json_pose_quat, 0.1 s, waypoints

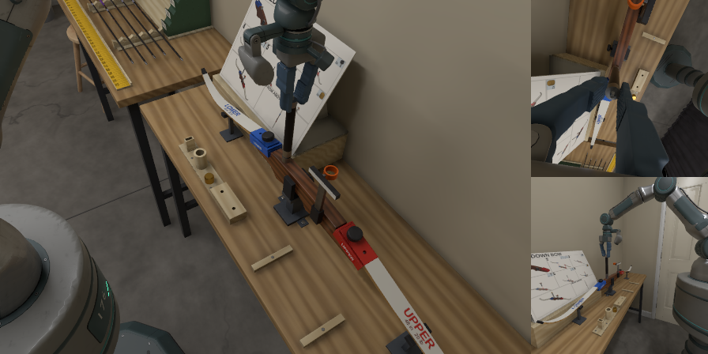R 596 238 330, -1 -1 -100, -94 -34 1, 20. Base. Camera 389 -381 843, 17 63 -76, 97 -23 3
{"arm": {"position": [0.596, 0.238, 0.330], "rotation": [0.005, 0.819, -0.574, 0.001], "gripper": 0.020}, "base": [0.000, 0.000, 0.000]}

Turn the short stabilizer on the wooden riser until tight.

{"arm": {"position": [0.595, 0.245, 0.331], "rotation": [0.000, 0.639, -0.770, -0.002], "gripper": 0.000}, "base": [0.001, 0.000, -0.001]}
